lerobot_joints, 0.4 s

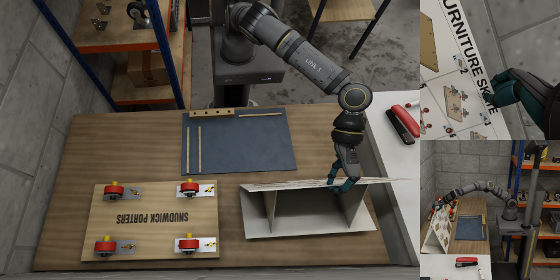R joints -1 51 49 57 -83 55 39, 675 190 277, 26 -33 -91, 96 23 19, 0, tips 13 38 102, 19 51 104, 5 51 104. Torso joints 587. Base. Camera 844 -85 890, -44 -4 -90, 1 100 -5
{"j1.pos": -0.8, "j2.pos": 51.1, "j3.pos": 48.7, "j4.pos": 57.4, "j5.pos": -83.0, "j6.pos": 55.2, "j7.pos": 38.9, "grip.pos": 0, "thumb_x.pos": 12.6, "thumb_y.pos": 38.5, "thumb_z.pos": 101.7, "index_x.pos": 19.2, "index_y.pos": 51.4, "index_z.pos": 103.7, "middle_x.pos": 4.7, "middle_y.pos": 50.7, "middle_z.pos": 104.1, "t1.pos": 587.1, "forward.pos": 0.0, "left.pos": 0.0, "turn_left.pos": 0.0}

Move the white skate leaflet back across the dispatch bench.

{"j1.pos": -1.9, "j2.pos": 45.8, "j3.pos": 49.6, "j4.pos": 60.3, "j5.pos": -77.7, "j6.pos": 66.5, "j7.pos": 40.0, "grip.pos": 0, "thumb_x.pos": 14.0, "thumb_y.pos": 44.3, "thumb_z.pos": 99.3, "index_x.pos": 19.0, "index_y.pos": 49.1, "index_z.pos": 103.5, "middle_x.pos": 4.8, "middle_y.pos": 45.3, "middle_z.pos": 101.7, "t1.pos": 587.0, "forward.pos": 0.2, "left.pos": 0.1, "turn_left.pos": 0.0}
